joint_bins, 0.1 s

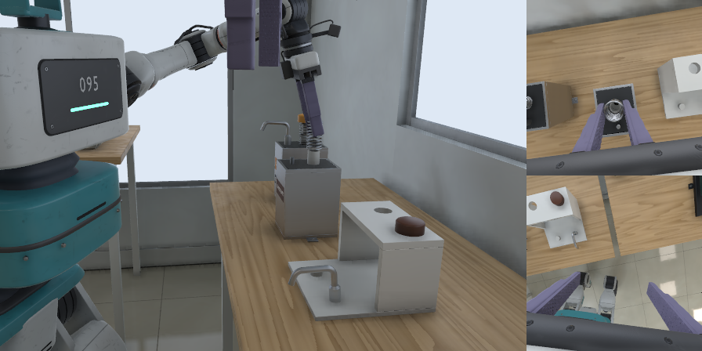R joints 151 18 -124 77 -34 98 -136, 422 -126 1156, 0 0 -100, 0 -100 0, 128. L joints 136 74 -115 108 -84 96 -128, 439 415 1000, 24 9 -97, 35 -94 0, 34. Torso joints 273. Base. Camera 528 -621 1159, -19 95 -25, 98 20 2

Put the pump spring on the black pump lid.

128 128 128 128 128 128 128 255 125 130 127 131 125 125 129 55 128 128 128 128
